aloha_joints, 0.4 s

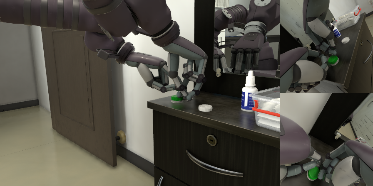R joints 36 26 27 104 -89 33 81, 672 -425 645, 4 0 -100, 86 -52 4, 0, tips 13 46 135, 21 33 134, 4 51 141, -9 35 59, -23 34 53. L joints -42 81 -18 29 41 39 -50, 693 -349 617, 11 -27 -96, -39 87 -29, 0, tips 35 -88 105, 29 -112 142, 5 -31 67, -9 -29 61, -21 -31 56. Torso joints 181. Camera 92 -680 789, 81 54 -21, 55 -84 -4
[-0.736, 1.421, -0.307, 0.510, 0.714, 0.681, -0.874, 0.00, 0.035, -0.088, 0.105, 0.029, -0.112, 0.142, 0.005, -0.031, 0.067, -0.009, -0.029, 0.061, -0.021, -0.031, 0.056, 0.626, 0.456, 0.467, 1.822, -1.551, 0.581, 1.414, 0.00, 0.013, 0.046, 0.135, 0.021, 0.033, 0.134, 0.004, 0.051, 0.141, -0.009, 0.035, 0.059, -0.023, 0.034, 0.053, 0.181]

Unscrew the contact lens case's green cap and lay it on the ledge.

[-0.741, 1.436, -0.322, 0.493, 0.692, 0.707, -0.848, 0.00, 0.035, -0.088, 0.105, 0.030, -0.106, 0.144, 0.005, -0.031, 0.067, -0.009, -0.029, 0.061, -0.021, -0.031, 0.056, 0.590, 0.458, 0.457, 1.810, -1.543, 0.668, 1.509, 0.27, 0.014, 0.015, 0.139, 0.028, 0.064, 0.142, 0.005, 0.069, 0.142, -0.009, 0.032, 0.067, -0.023, 0.033, 0.060, 0.180]
